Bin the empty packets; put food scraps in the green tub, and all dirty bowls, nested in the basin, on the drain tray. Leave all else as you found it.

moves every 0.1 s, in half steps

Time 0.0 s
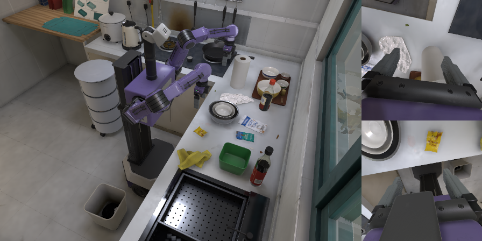C545 R530731522500600500458500409094e475676458 L582724623500600500542500591094e510662580

hold
L497494499500506504500
L494486500499514509500
L489476500497528519500
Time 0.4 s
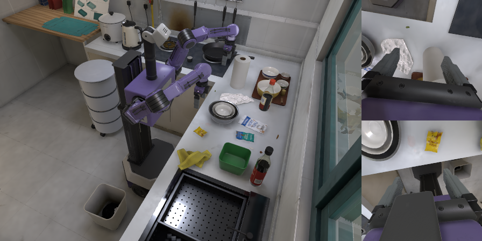C545 R530731521500600500458500409094e475676458 L581723623497600500545501589094e510662581

L487466499495540526500
L485462495493548531500
L487462494491552532500
L488466492489554532500e528502536
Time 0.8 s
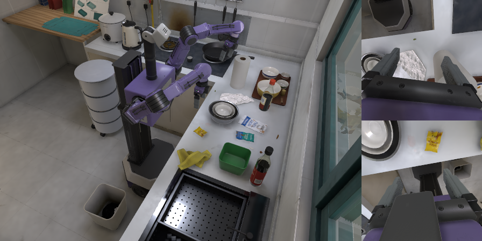C545 R530731522500600500458500409094e475676458 L579715622477597499570517570094e513661589

L493468492489554530495
L496474491490556528500
L500476489488556524496
L501482487489558522500
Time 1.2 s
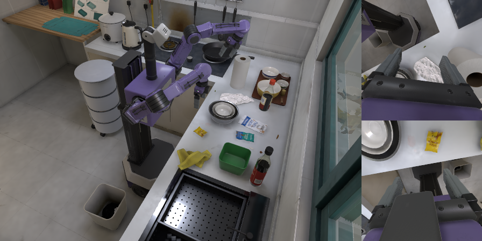C545 R530731522500600500458500409094e475676458 L578710620461592504585534540085e518661595

L505488485490560517496
L510496483493562514500
L516502481493562509496
L520508479493562505500e503502490
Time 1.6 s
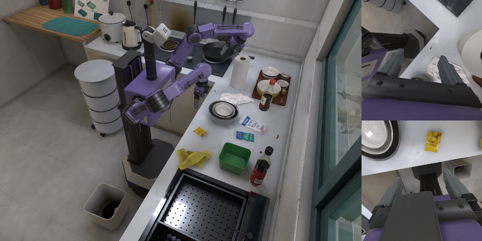C545 R530731522500600500458500409094e475676458 L580710618457589514590543507077e521662596

L521516477494562500497
L524526473495562498500
L525534471494562496496
L528544467491564495500
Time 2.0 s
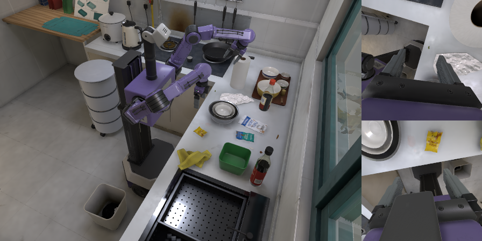C545 R530731521500600500458500409094e475676458 L584714613465590527585542470070e519662595

L529554465487562494500
L529564460483562496500
L530572456481560495500
L529580454478560494500
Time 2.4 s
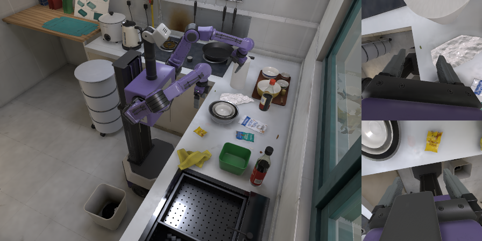C545 R530731522500600500458500409094e475676458 L590727605480594529564534431070e519661598

L527586450474558493500
L526594447472558494500e519506536
L524602443470556495500
L524608441469554493500
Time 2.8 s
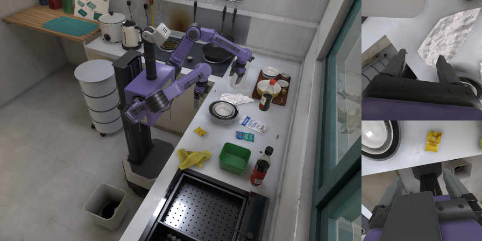C545 R530731522500600500458500409094e475676458 L594742596491598519539521410070e522662604

L522612437468552491500
L519600445473546491500
L514580455478536494500
L509552473485522495500
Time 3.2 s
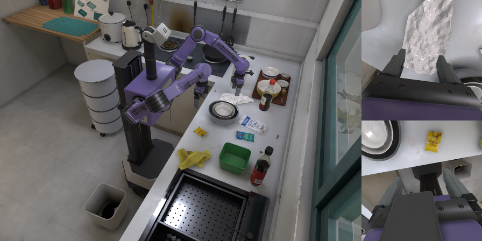C545 R530731522500600500458500409094e475676458 L598762585499600502508502400070e529667612

L503526486
hold
hold
hold
L500504500
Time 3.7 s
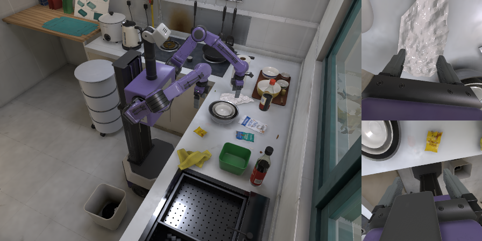C545 R530731521500600500458500409094e475676458 L599764584500600500506500400070e531668613

L501522502
L501542502
L501556502
L501558502
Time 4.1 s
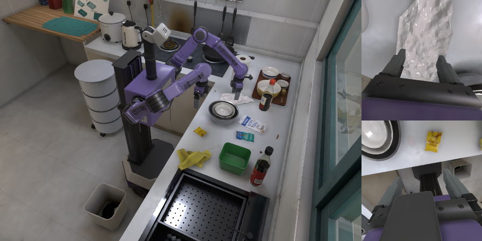C545 R530731522500600500458500409094e475676458 L599769585500600500506500400070e534670612

L500552500
L500540500
L500524500
L500512500500500500490
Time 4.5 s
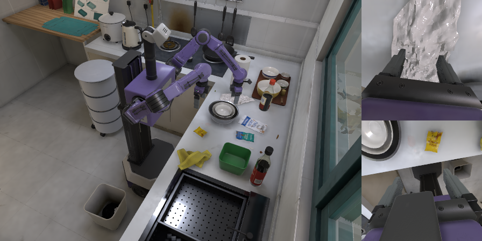C545 R530731521500600500458500409094e475676458 L599778585500600500506500400070e537673612

L501506502500500500490
L503506501500500500490
L503506501500500500490
L503506501500500500490
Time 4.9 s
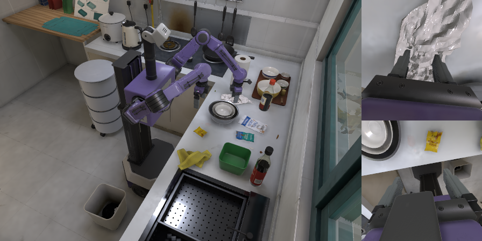C545 R530731521500600500458500409094e475676458 L599778585500600500506500400051e537673612

L503506501500500500490
L501506502500500500490
L500506500500500500490
L500506500501500502490
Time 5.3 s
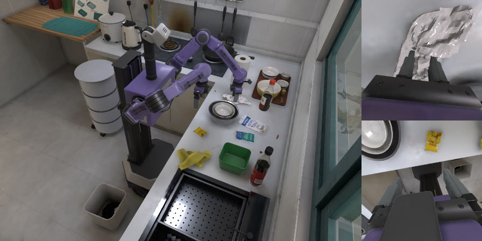C545 R530731521500600500458500409094e475676458 L599778585501600500506500400032e537673612

L500506500501500502490
L501506502501500502490
L499506503500500500490
L499506503500500500493
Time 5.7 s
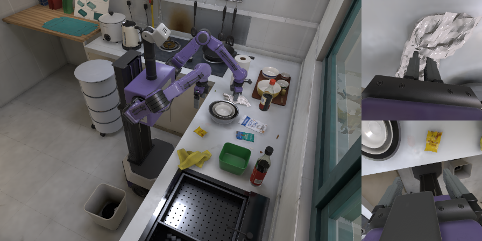C545 R530731521500600500458500409094e475676458 L599778585500600500506500400016e537673612

hold
hold
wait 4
L500502500
L498482501e490492496
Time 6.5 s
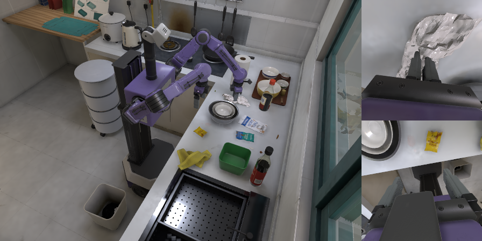C545 R530731521500600500458500409094e475676458 L599778585500600500506500400010e537673612

L498454501e478482500
L498422501500500500497e465474505
L497404499
L496398495500498500500
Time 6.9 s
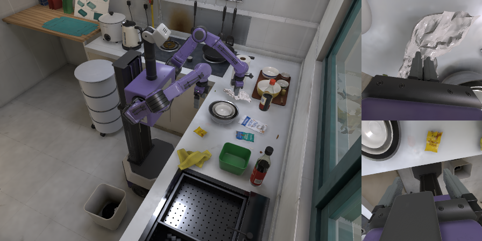C545 R530731522500600500458500409094e475676458 L599764585500600500506500400006e532669612

L491400484499494503500
L479404452497486503500
L465412417497478503496
L457422388498470501500
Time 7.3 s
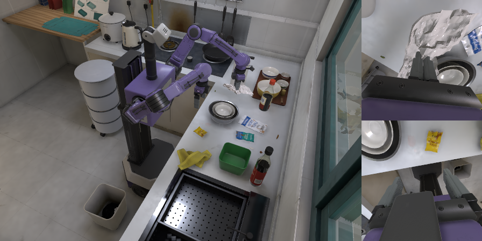C545 R530731522500600500458500409094e475676458 L596748577499600498514499401005e524664610

L454436374499464498500e456476423
L452448369498460494509e451480416
L450456369500460494500e449488415
L442460372501462497500e455496419
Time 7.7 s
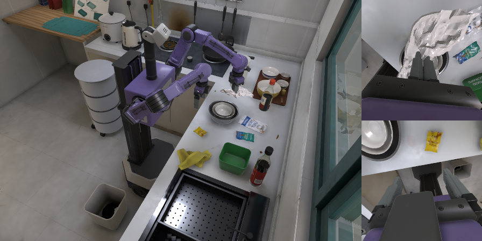C545 R530731521500600500458500409094e475676458 L587737554503600498537498407005e515660595

L437462381501464502500e462502427
L443468402500472506500
L455476432500482506500
L474488463500490504500
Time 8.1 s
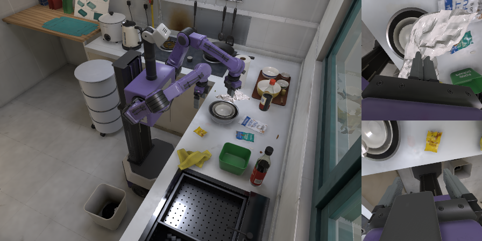C545 R530731521500600500458500409094e475676458 L576731534501600500554500416005e510661584

L490496487499496503500
hold
hold
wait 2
B500500499
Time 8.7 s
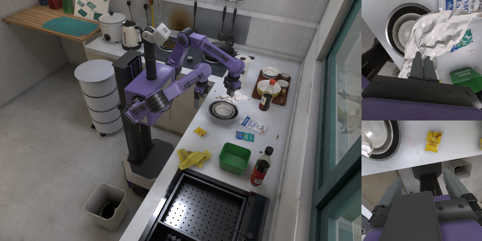C545 R530731521500600500458500409094e475676458 L575731533500600500555500417005e510661583

B500500496
B500500490
B500500484
B500500479
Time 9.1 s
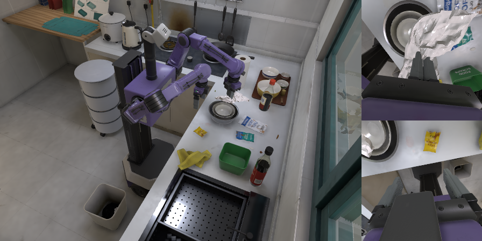C545 R529731520500600500456500410094e473676458 L575731530500600500553500415005e510661582

L499498498 B500500475
B500500470
L499500498 B500500465
R499500498 B500500460
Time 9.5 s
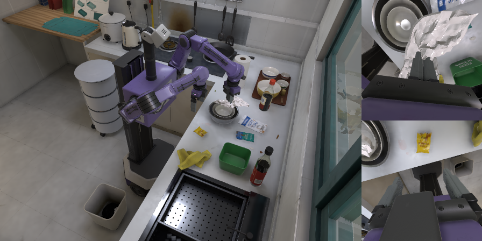C545 R526731513500600500448500414094e464676456 L572731519500600500546500411005e512661577

B500500455
B500500451
B500500447
B500500443
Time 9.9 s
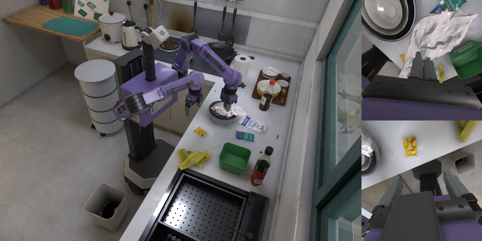C545 R519731502500600500437500422094e450676454 L566731502500600500533500406005e515661567

B500500438
B500500435
B500500431
B500500428
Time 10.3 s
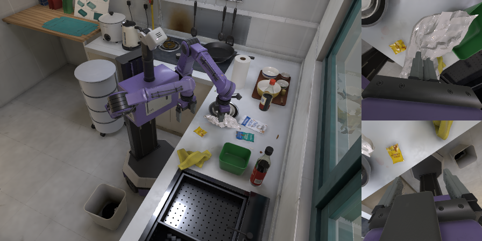C545 R508731490500600500423500436094e431676456 L553731481500600500515500401005e515661554

R498500501 L497500499 B500500425
B500500423
B500500420
L500498500 B500500417
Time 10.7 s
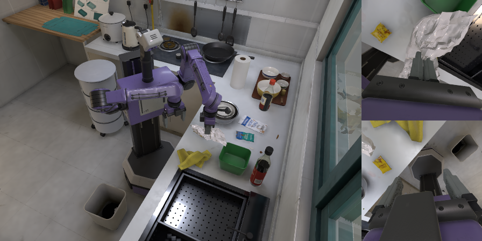C545 R491731478500600500411500454094e409676462 L534731459500600500492500400005e513661539

B500500415
B500500414
B500500412
B500500411
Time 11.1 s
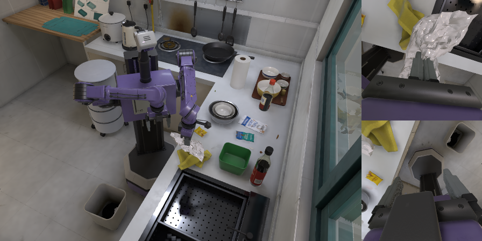C545 R470731470500600500402500478094e386676474 L507731440500600500468500405005e507661523

R498498501 B500500410
B500500410
B500500409
B500500410
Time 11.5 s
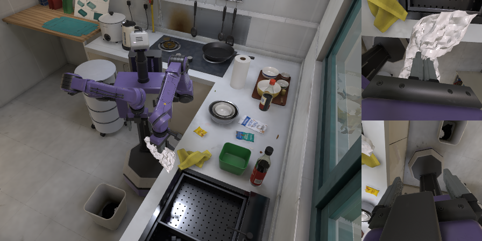C545 R446731467500600500400500504094e367676493 L474731429500600500444500417005e496661509

R500500500 B500500410
B500500411
B500500411
B500500413
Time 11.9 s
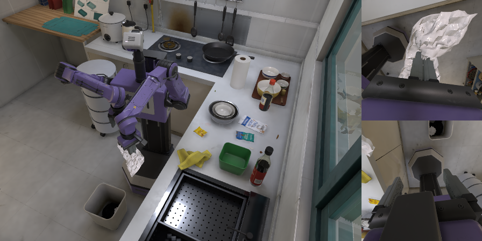C545 R426731469500600500404500527094e353676516 L445731426500600500427500432005e482661498

B500500415
B500500417
B500500419
B500500421
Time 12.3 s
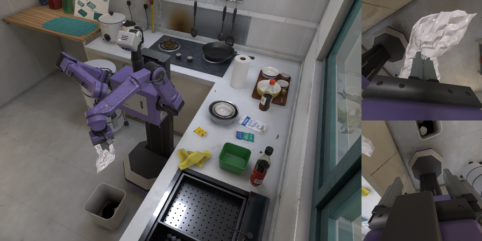C545 R405731477500600500413500549094e346676540 L413731431500600500412500452005e467661491

B500500424
B500500427
B500500431
R502500499 B500500434
